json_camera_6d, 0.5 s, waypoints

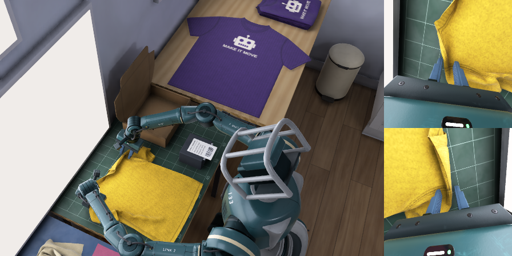R -296 115 1853, -30 61 74, -87 -49 6, 31. L -408 300 1697, -15 37 92, 90 44 -3, 26. Base. Camera 1579, 6 -61 -79
{"right": {"position": [-0.296, 0.115, 1.853], "rotation": [-0.400, 0.621, -0.674, -0.867, -0.494, 0.060], "gripper": 0.031}, "left": {"position": [-0.408, 0.300, 1.697], "rotation": [0.413, -0.819, 0.399, 0.898, 0.440, -0.027], "gripper": 0.026}, "base": [0.000, 0.000, 0.000]}

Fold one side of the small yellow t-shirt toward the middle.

{"right": {"position": [-0.319, 0.104, 1.856], "rotation": [-0.400, 0.623, -0.672, -0.868, -0.493, 0.060], "gripper": 0.039}, "left": {"position": [-0.429, 0.289, 1.700], "rotation": [0.410, -0.820, 0.399, 0.899, 0.436, -0.026], "gripper": 0.039}, "base": [0.000, 0.000, 0.000]}
